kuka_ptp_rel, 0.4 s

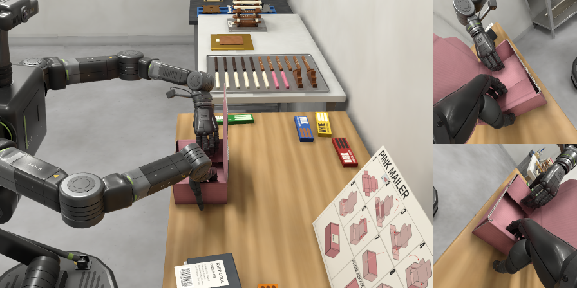R joints 92 33 -89 73 110 -59 -58, 594 -111 20, 14 -5 -99, 4 100 -4, 66, tips 15 6 124, 21 88 125, 4 87 125, -13 88 121, -28 90 109. L joints 92 30 -82 68 111 -67 -53, 594 97 56, 3 1 -100, -9 100 0, 52, tips 15 -14 124, 21 -79 126, 4 -82 125, -12 -79 121, -28 -81 109. Torso joints 197. Base. Camera 609 -1194 896, 2 84 -54, 100 -3 0

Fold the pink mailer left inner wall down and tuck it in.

R: GRIP(69.2)
L: PTP_REL {A1 -2.23, A2 -0.25, A3 0.39, A4 -1.19, A5 -0.87, A6 1.16, A7 -3.87}
L: GRIP(39.4)
L: SET_thumb({thumb_x 0.2, thumb_y -5.6, thumb_z -0.9})
L: SET_index({index_x -0.7, index_y 2.5, index_z -0.9})
L: SET_middle({middle_x 0.2, middle_y 3.5, middle_z -0.7})
L: SET_ring({ring_x 0.0, ring_y 2.9, ring_z 0.0})
L: SET_little({little_x -0.1, little_y 3.0, little_z 0.0})
